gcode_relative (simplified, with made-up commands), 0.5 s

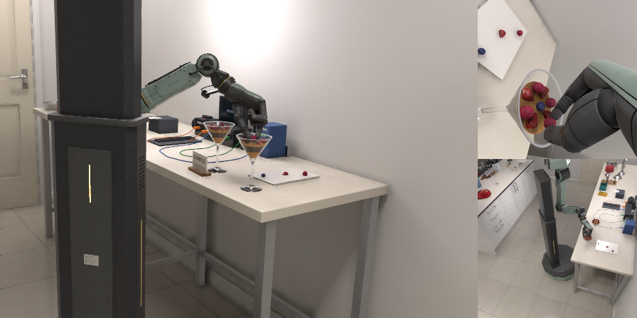R 133 -405 192, -41 -29 -86, 55 -83 2, 4, tips 19 39 149, 21 71 150, 8 52 87, -13 48 78. Base. Camera -1435 -651 478, 96 18 -23, 19 -98 5

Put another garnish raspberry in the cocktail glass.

G91 G1 X0.0 Y0.0 Z0.0 A0.0 B0.0 C0.0 S8.4
M100 (thumb) -0.3 -3.9 0.3
M100 (index) -1.0 5.6 -0.1
M100 (middle) 0.0 0.1 1.3
M100 (ring) 0.0 0.0 1.1
